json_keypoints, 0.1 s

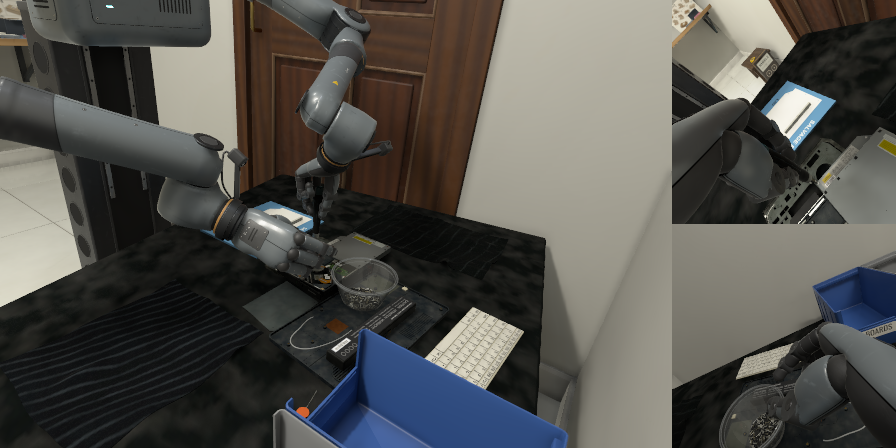R 546 -8 635, 30 81 -50, 94 -34 1, 9, tips 17 29 123, 25 64 125, 6 44 75, -13 40 67. L 414 154 612, -1 1 -100, 95 -30 -1, 8, tips 16 -33 123, 24 -58 124, 6 -59 124, -14 -43 56. Base. Camera 883 -468 960, -50 74 -44, 81 59 7
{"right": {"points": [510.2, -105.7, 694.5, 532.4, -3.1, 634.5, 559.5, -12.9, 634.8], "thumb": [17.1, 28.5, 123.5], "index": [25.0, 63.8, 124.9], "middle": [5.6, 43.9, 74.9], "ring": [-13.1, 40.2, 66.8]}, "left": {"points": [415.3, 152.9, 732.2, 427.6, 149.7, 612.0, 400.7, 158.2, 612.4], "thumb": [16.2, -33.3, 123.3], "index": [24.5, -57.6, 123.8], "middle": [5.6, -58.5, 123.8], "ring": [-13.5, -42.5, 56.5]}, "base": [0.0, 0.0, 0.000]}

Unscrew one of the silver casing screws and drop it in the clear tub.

{"right": {"points": [510.2, -105.9, 694.6, 532.6, -3.4, 634.6, 559.2, -13.0, 634.8], "thumb": [17.0, 28.8, 123.4], "index": [24.9, 64.0, 124.9], "middle": [5.6, 43.3, 74.5], "ring": [-13.1, 40.8, 66.5]}, "left": {"points": [415.2, 152.8, 732.1, 423.6, 150.9, 612.0, 404.5, 156.8, 612.2], "thumb": [23.2, -70.5, 105.2], "index": [22.5, -35.2, 112.8], "middle": [5.6, -40.3, 113.3], "ring": [-13.4, -42.4, 56.6]}}
